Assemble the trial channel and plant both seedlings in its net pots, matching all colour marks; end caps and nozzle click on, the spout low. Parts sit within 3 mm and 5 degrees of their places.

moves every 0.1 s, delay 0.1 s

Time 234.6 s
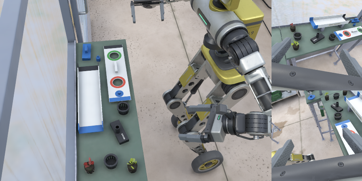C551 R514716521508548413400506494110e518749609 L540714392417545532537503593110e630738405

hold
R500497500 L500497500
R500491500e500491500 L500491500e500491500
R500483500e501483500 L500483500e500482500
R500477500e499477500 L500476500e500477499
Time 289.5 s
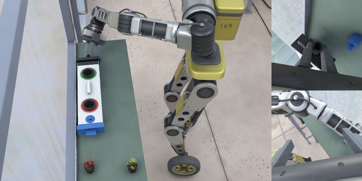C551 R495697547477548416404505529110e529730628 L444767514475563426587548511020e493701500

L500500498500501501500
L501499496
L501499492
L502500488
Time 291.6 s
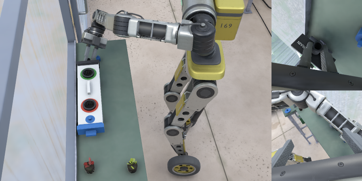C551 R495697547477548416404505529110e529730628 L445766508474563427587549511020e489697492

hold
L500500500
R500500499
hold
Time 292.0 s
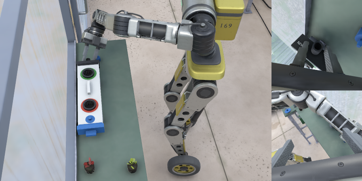C551 R495697547477548416404506529110e529730628 L445766508474563427587548511036e490698492

L501496505499500500500
L503491512
L506487518501499500500
L509485520504498501500
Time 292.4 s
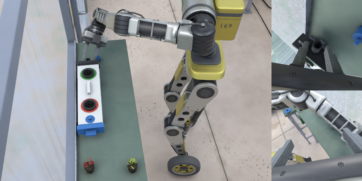C551 R495697547477548416404506529110e529730628 L445765511474563427587549510036e490697494

L509489516508496503500
L508495511512494505500
L507499507515492505500
L507502505516491505503
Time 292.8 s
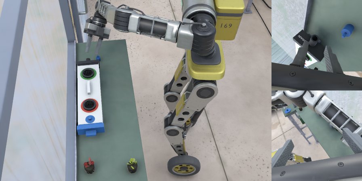C551 R495697547477548415404505529110e529730628 L449760518475570433584551521036e490693494

L506503503515491505500
L506503503515492505500
L505503503515492505500
L505503503516491505500
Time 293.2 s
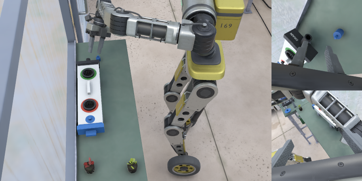C551 R495697547477548415404506529110e529730628 L452761520477582448575549544039e487690484

L505503503516491505500
L505503503515492505500
L505503503515492505500
L505503503515491505500
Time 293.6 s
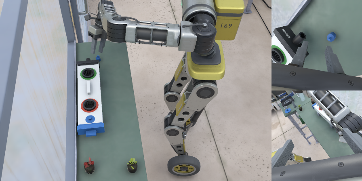C551 R495697547477548415404506529110e529730628 L454762521475591466565541564039e485688473

L505503503515491505500
L504503503516492505500
L504502503516492505500
L504502503515491505500
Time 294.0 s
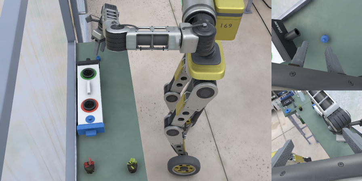C551 R495697547477548415404506529110e529730628 L456763522471595485552529580039e484689463

L504502503515491505500
L504501503515492505500
L504501502513493505500
L503501502511494504500
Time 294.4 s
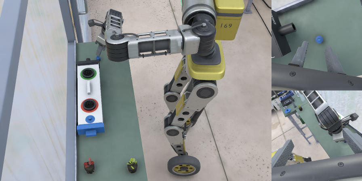C551 R495697547477548415404506529110e529730628 L458764524464593503539512591039e485692453

L502501502508496503500
L501500501505497502500
hold
hold
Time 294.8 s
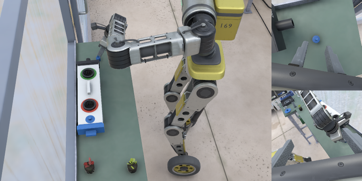C551 R495697547477548416404506529110e529730628 L459764524459591512532501595039e487694448

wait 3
L500501499
hold
L501500499
hold
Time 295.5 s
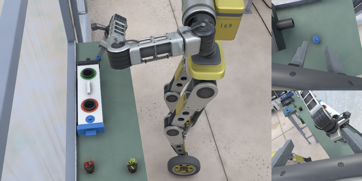C551 R495697547477548416404505529110e529730628 L459764524459590513532501595039e487695448

hold
L498504500501500500500
L496510500
L493517501
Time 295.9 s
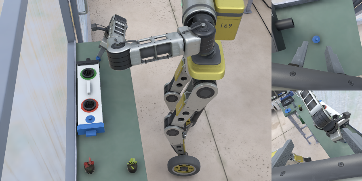C551 R495697547477548416404505529110e529730628 L459766524459590513532500595039e487695448

L490522503501500500500
L490522503
L491518502e500508506
L494513502e499503507
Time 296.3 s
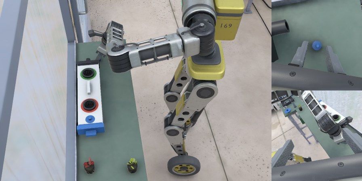C551 R495697547477548416404506529110e529730628 L455775525460590514531499595039e487700450

L497508501e500504503
Le500502501
hold
L500500500
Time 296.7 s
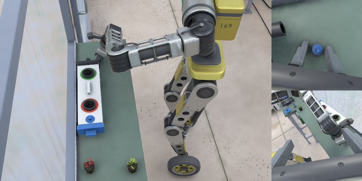C551 R495697547477548416404505529110e529730628 L454777525459590514531499595039e487702451

L500500500500500500461
hold
L500500500
hold
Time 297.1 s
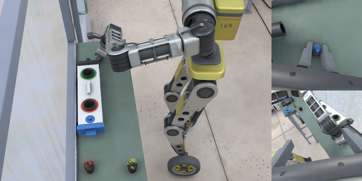C551 R495697547477548416404505529110e529730628 L454777525459590514531499595020e487702451

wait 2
L500493500
L500484499500499500500
L498472492500495500500
L498462483500490500500
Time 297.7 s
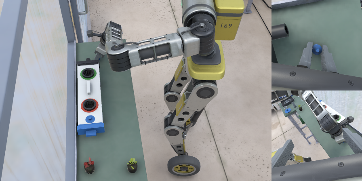C551 R495697547477548416404505529110e529730628 L454773525459590513530499595020e487700451

R500500500 L498459474500486500500
L498462467499484500500
L498471461499483499500e507482475
L498480455500483499500e512485470
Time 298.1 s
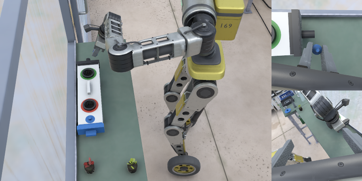C551 R495697547477548415404506529110e529730628 L453755512457590504509500600020e488691442

L500488450500483500500e515491468
L501494447500483500500e518495467
L501496446500484500500
L501497446499485500500
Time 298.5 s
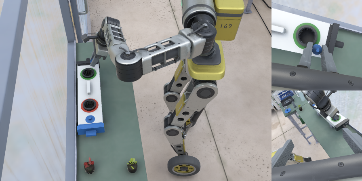C551 R495697547477548415404506529110e529730628 L452751490458590493483499598020e495687428

L502498447499485500500
L502498447500484500500
L501498446500484500500e527498473
L502499446500485500500e528497475
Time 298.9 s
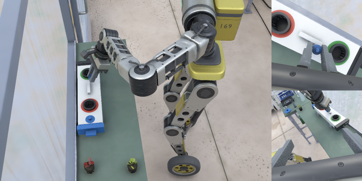C551 R495697547477548415404506529110e529730628 L453749466461590484460499592020e506687413

L502499446499485500500
L502500446499485500500
L502500448500485500500
L502502450500485500500
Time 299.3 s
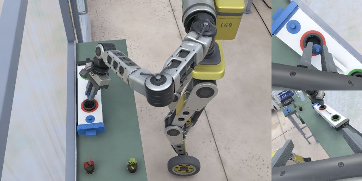C551 R495697547477548415404505529110e530730628 L454749442465590475440499580020e518687403

L502505458500488500500
L502508469499491500500
L501510483499495500500
L500510494
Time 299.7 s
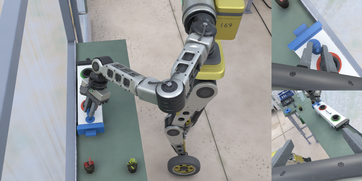C551 R495697547477548416404505529110e529730628 L455752425470590469427500568020e527688399

L500506499
L500502500
hold
hold
L500502500
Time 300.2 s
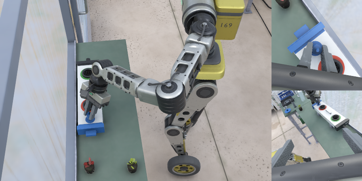C551 R495697547477548416404505529110e529730628 L455754424470590469427500568020e527689398

L500504500
L500507500
L500510500
L500515500
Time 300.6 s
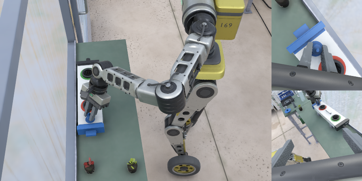C551 R495697547477548416404505529110e529730628 L455756424470590469427500568020e527690399

L501523500
L500523499
L500522499501500498500
R497501499 L500517500
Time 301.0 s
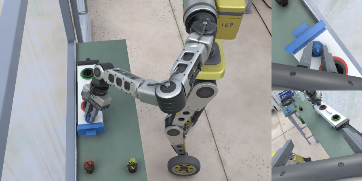C551 R496697547477548415404505529110e530730628 L455758425468589467427499568020e526691399

L500510500e498498500
L500504500
L500500500
R499499499 L500498499
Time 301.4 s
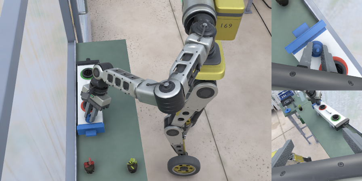C551 R495697547477548416404505529110e529730628 L455758425470590468426500568020e526690399

hold
hold
hold
L500500500
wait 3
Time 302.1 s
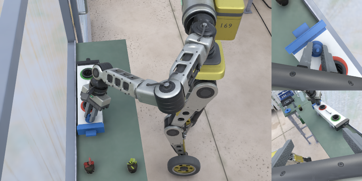C551 R495697547477548416404505529110e529730628 L455758424471590468427500568020e526690399

L500500500500500500515
hold
hold
hold
L501498501
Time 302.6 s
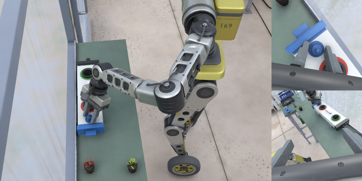C551 R495697547477548416404505529110e529730628 L455758424471590468427500568035e526690399

L503491503
L504484503
L502481499501500499500
L499483490502500498512
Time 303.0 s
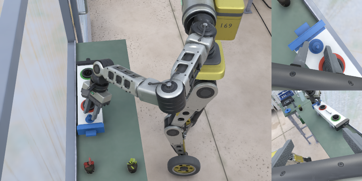C551 R495697547477548416404505529110e529730628 L456753425471590469427500568035e527689398

L498489477502500498500
L500497465502501498500
L503505455503501497500
L506510450504500496500
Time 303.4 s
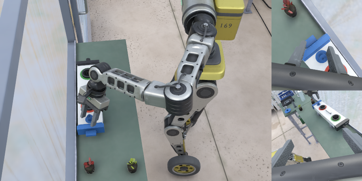C551 R495697547477548415404506529110e529730628 L456749413474592472427500569047e532688396

L507513449504500497500
L508513452503501497500
L507512459502501497500
L505509469501500498500
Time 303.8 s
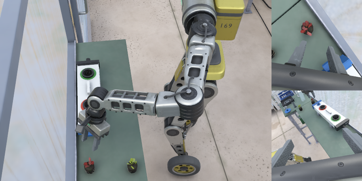C551 R495697547477548416404505529110e529730628 L459755392478595478428500569047e540690394

L504506479501500499500
L502503488
hold
L500500499
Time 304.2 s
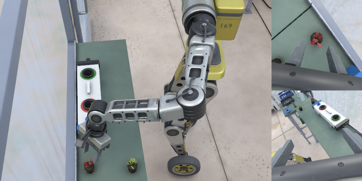C551 R495697547477548416404505529110e529730628 L460757383480596479428500569047e542690393

L500500500
hold
L500501500500499500500
L499504500500497500500
L497510498500495500500
L495518496500493500500
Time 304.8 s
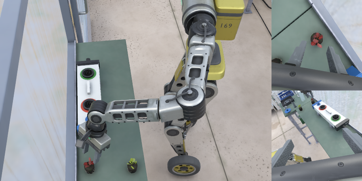C551 R495697547477548416404505529110e529730628 L460758383480596478426500568047e541690393

L495523496500493500500
L495525495
L496522495e488502503
L497515496
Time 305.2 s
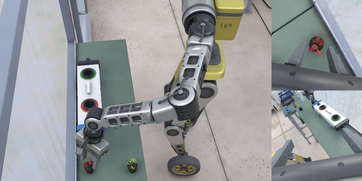C551 R495697547477548416404505529110e529730628 L458767381482596477421500561047e536692395

L498507498
L500503499
hold
hold
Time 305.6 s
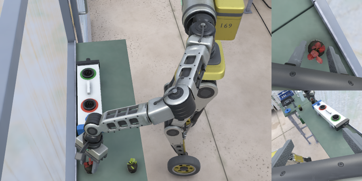C551 R495697547477548416404505529110e529730628 L457772380482596477421500561047e534692396

L500500500500500500485
hold
hold
hold
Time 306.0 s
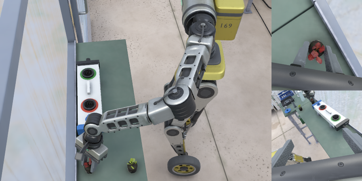C551 R495697547477548416404505529110e529730628 L457772380482596477421500561034e534692396

hold
hold
L500493501
L499485504500501500500
R500500500 L498476515500505500500
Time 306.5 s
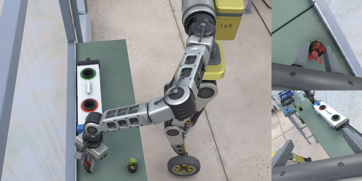C551 R495697547477548416404506529110e529730628 L457770381482596477421500561032e534692396

L497470526500509500500
L497469533500511500500
L497471536500513500500
L496472538500513500500
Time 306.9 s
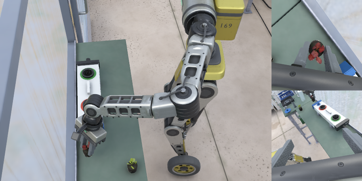C551 R495697547477548416404506529110e529730628 L456757393479596480431500572032e537690394

L496473538500513499500
L497474539500513499500
L497476541500513500500
L497481543500514500500e490493504
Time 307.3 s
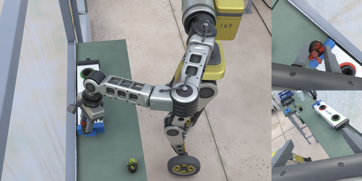C551 R495697547477548416404506529110e529730628 L454745410475596484447501585032e536688395

L497487544501514500500e488491505
L497496546501514500500e485494506
L497505546500513500500
L498512540500511500500
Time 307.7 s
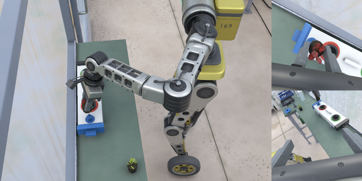C551 R495697547477548416404505529110e529730628 L453741430472596490466500594032e531685397

L498516532500510500500
L499516519501506500500
L500512508501502500500
L500506502
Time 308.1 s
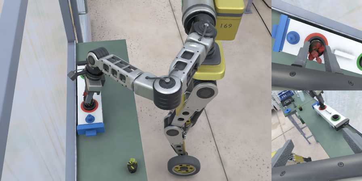C551 R495697547477548416404506529110e529730628 L452747442471596493477500597032e524686400

hold
hold
hold
L500504499
L500509499
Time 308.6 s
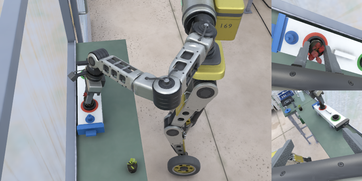C551 R495697547477548416404505529110e529730628 L452748442471596494478500597032e524687400

L500515500499500500500
L499517500
L500514500
L500508500500500500528
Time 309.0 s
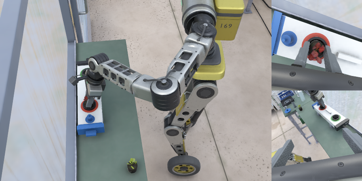C551 R495697547477548416404506529110e529730628 L452755442471596493478501597032e523688401

L501504500
L500501500
hold
L500498500
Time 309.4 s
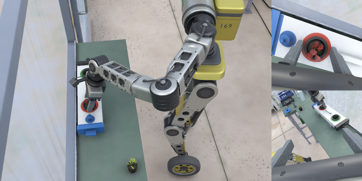C551 R495697547477548416404505529110e529730628 L452756442471596493478501597060e523689401

L502492501
L505486501
L510481497500499500500
L514480492500496501487
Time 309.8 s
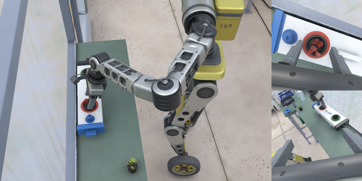C551 R495697547477548416404506529110e529730628 L454752442471596493477501597060e524688400

L522485481499492501500
L529492470499488501500
L532500462499485502500
L534506458498484502500
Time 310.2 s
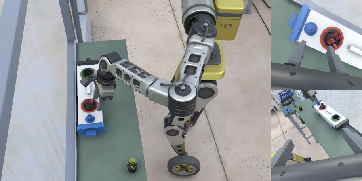C551 R495697547477548415404506529110e529730628 L464746432470595488463501593047e535688395

L534510457498484502500
L533511458498484502500
L534511458498484502500
L534511457498484502500e545506503
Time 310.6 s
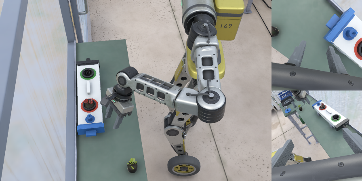C551 R495697547477548415404506529110e529730628 L479751413472593478442502581047e556691391

L533512457498484502500e541507505
L531512459498484503500
L528510464498486502500
L524508471499488501500
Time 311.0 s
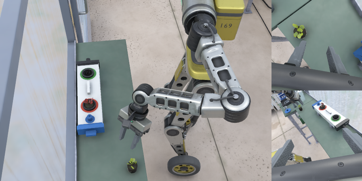C551 R495697547477548415404505529110e529730628 L494756394474591469424501564047e575693393

L516505480499492501500
L509503488499496501500
L504502494500498500500
hold
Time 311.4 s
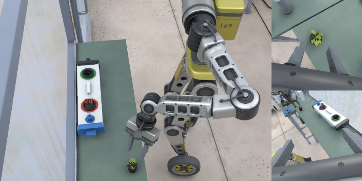C551 R495697547477548416404506529110e529730628 L500758386476591465417500556047e583693395

hold
hold
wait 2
L499499501
hold
